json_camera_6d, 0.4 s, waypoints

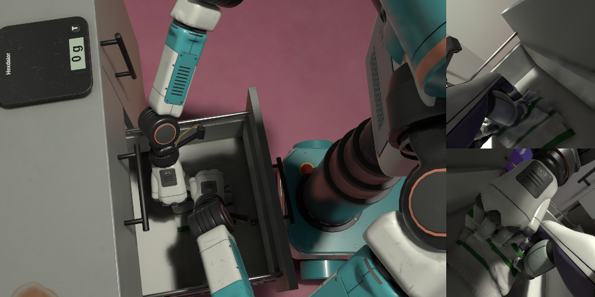R -105 112 1085, -1 32 95, 15 94 -32, 0, tips 15 37 122, 21 52 120, 4 51 124, -13 48 119, -28 50 106. L -20 108 1089, -1 32 95, 10 94 -32, 0, tips 21 -48 118, 20 -62 123, 6 -55 122, -13 -53 120, -27 -54 107. Camera 1497, 0 -32 -95
{"right": {"position": [-0.105, 0.112, 1.085], "rotation": [0.988, -0.142, 0.063, 0.155, 0.936, -0.317], "gripper": 0.000, "thumb": [0.015, 0.037, 0.122], "index": [0.021, 0.052, 0.120], "middle": [0.004, 0.051, 0.124], "ring": [-0.013, 0.048, 0.119], "little": [-0.028, 0.050, 0.106]}, "left": {"position": [-0.020, 0.108, 1.089], "rotation": [0.995, -0.086, 0.042, 0.095, 0.943, -0.319], "gripper": 0.000, "thumb": [0.021, -0.048, 0.118], "index": [0.020, -0.062, 0.123], "middle": [0.006, -0.055, 0.122], "ring": [-0.013, -0.053, 0.120], "little": [-0.027, -0.054, 0.107]}}

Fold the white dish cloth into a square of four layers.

{"right": {"position": [-0.104, 0.109, 1.083], "rotation": [0.988, -0.144, 0.058, 0.155, 0.935, -0.318], "gripper": 0.000, "thumb": [0.022, 0.079, 0.096], "index": [0.018, 0.028, 0.107], "middle": [0.006, 0.036, 0.115], "ring": [-0.013, 0.049, 0.119], "little": [-0.028, 0.050, 0.106]}, "left": {"position": [-0.018, 0.107, 1.087], "rotation": [0.994, -0.098, 0.045, 0.107, 0.942, -0.317], "gripper": 0.000, "thumb": [0.021, -0.076, 0.098], "index": [0.020, -0.038, 0.114], "middle": [0.005, -0.043, 0.116], "ring": [-0.013, -0.053, 0.119], "little": [-0.027, -0.055, 0.107]}}
